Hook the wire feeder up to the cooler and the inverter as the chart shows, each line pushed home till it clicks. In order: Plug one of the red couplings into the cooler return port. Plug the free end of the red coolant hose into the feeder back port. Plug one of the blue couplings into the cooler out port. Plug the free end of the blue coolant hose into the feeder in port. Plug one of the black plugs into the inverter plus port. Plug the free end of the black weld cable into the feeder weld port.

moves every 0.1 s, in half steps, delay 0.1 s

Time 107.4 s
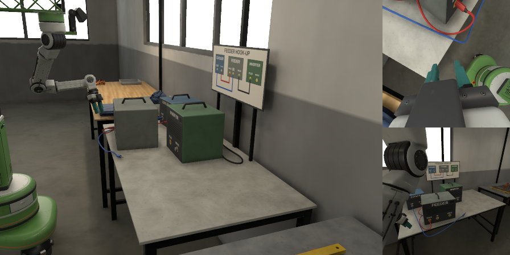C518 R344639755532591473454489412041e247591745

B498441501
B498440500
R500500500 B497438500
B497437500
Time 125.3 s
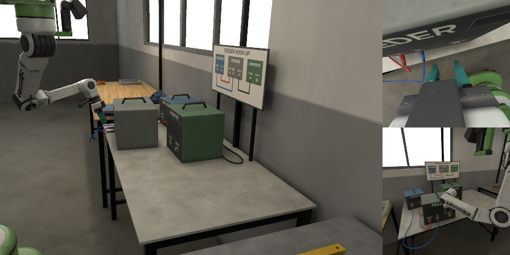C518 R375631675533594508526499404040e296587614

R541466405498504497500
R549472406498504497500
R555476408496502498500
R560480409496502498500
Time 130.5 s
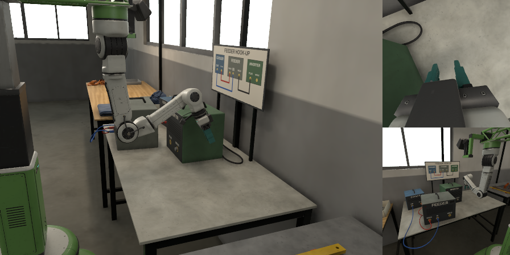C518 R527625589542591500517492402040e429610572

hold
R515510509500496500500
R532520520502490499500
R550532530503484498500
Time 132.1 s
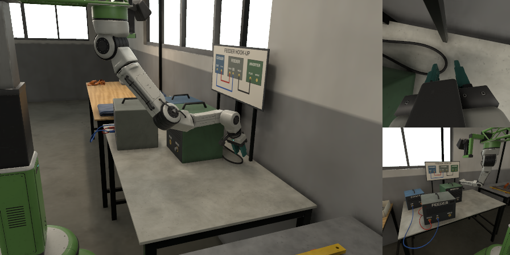C518 R570653618533589531569500428040e476588558

hold
hold
hold
R503520501495502503500
R504542500491504508500
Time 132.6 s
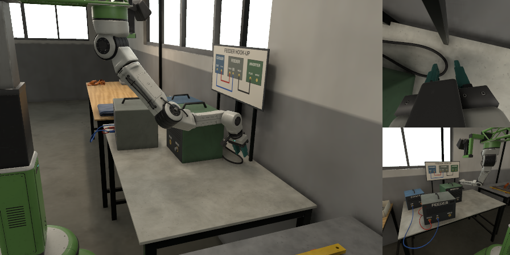C518 R571653619532589532570500429040e478587559

R506548501493504507500
R507540503495504503500
R508534505
R506528506
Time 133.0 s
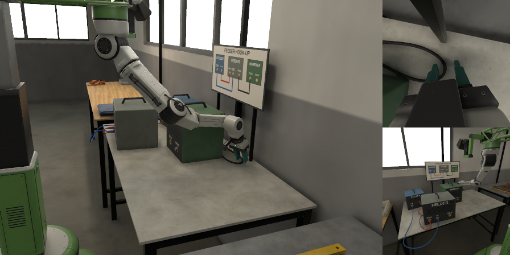C518 R572662619529592527568500427040e482584566

R504514502
hold
hold
R500500500500500500460
hold
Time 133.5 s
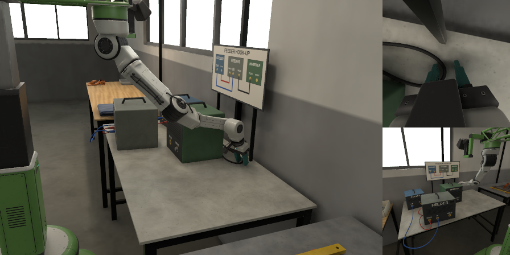C518 R573666620529592526568500427040e484583569

hold
hold
hold
hold
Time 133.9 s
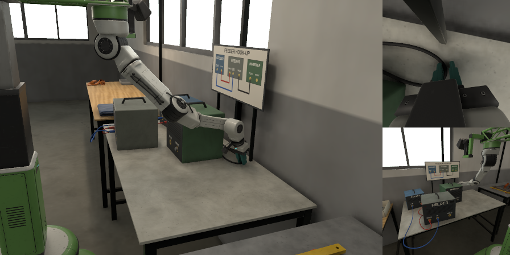C518 R573666620529592527568500427014e484583569

hold
hold
hold
hold
R504488488500502500500
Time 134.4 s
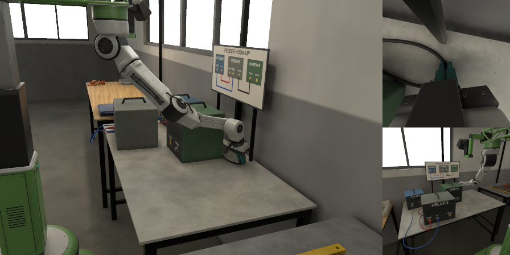C518 R573666620529592526568500427008e484583569

R509478470
R517482446500504500500e498500475
R524492427500504500500
R523498418500506500500
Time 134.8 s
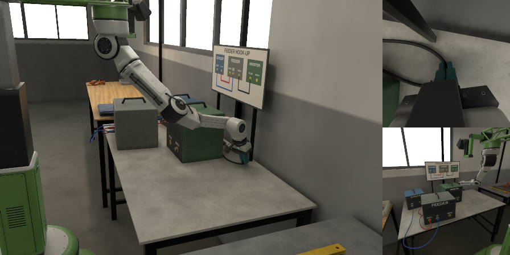C518 R575663612529592526566500425008e483583565

R523498414500508500500
R518498414500510500500
R516498414500510500500
R507498412502512499500e487506465
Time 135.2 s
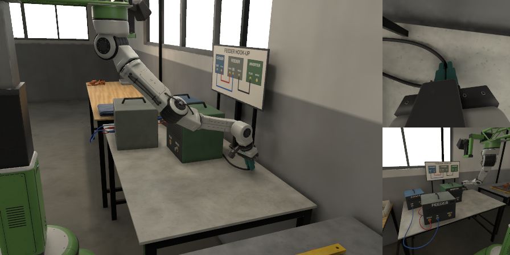C518 R580663594531592524561500421008e484581558

R503498412501514497500e479512464
R496498412499516498500e475514461
R491498413500518500500e471514459
R482498414500522500500e462520460
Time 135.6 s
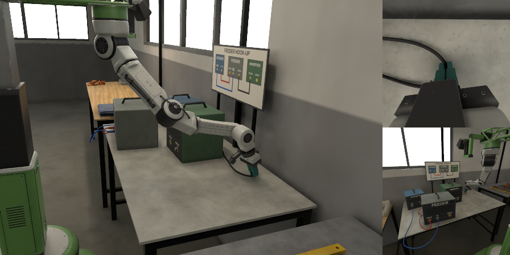C518 R580662574534592521553500415008e480583550

R473500415500524500500e453526464
R464500419500526500500
R457500423502530499500
R448500431499532498500
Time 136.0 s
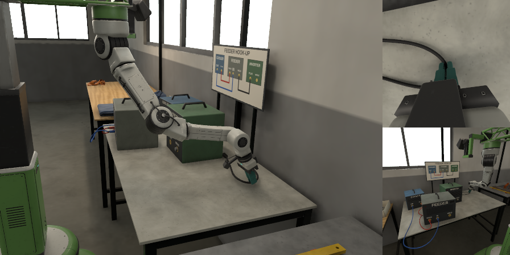C518 R573662556538591515536500407008e470588542

R440500436499532498500
R434500445500534500500e419544512
R426500452500536500500e420546528
R421502463500536500500e420544542
